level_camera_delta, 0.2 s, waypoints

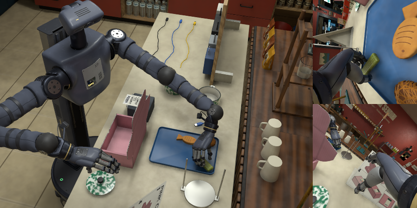R -164 1040 747, 42 90 -4, 90 -43 -8, 96, tips 15 -12 123, 21 106 124, 4 106 125, -13 107 122, -28 104 102. L 249 1255 950, 28 87 -42, 83 1 56, 46, tips 15 -15 125, 21 -77 126, 4 -76 125, -12 -77 122, -27 -79 109. Base. Camera 1280, 2 69 72, 100 -3 0

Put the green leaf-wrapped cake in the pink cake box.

R500500500 L500502500500500500491t500496500i500506500m500505500r500505500l500504500
